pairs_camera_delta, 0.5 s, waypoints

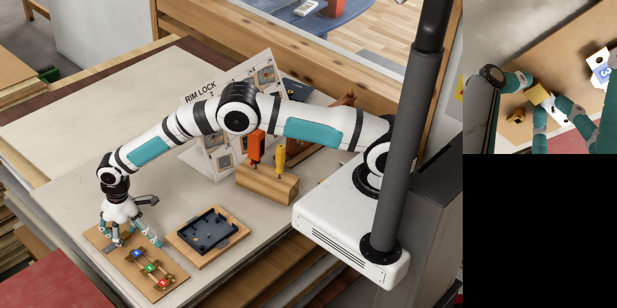R -310 232 1713, 0 77 64, -70 46 -55, 39, tips 0 -27 147, 113 -37 129, 16 22 147, -16 22 146, -113 -37 129. Base. Camera 1303, 0 -77 -64

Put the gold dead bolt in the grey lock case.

position x=+0 y=+0 z=+0 grip=-13 thumb thumb_x=+0 thumb_y=+4 thumb_z=+0 index index_x=+1 index_y=+1 index_z=+0 middle middle_x=-5 middle_y=-7 middle_z=+0 ring ring_x=+5 ring_y=-6 ring_z=+0 little little_x=-1 little_y=+1 little_z=+0 | base forward=+0 left=+0 turn_left=+0.0
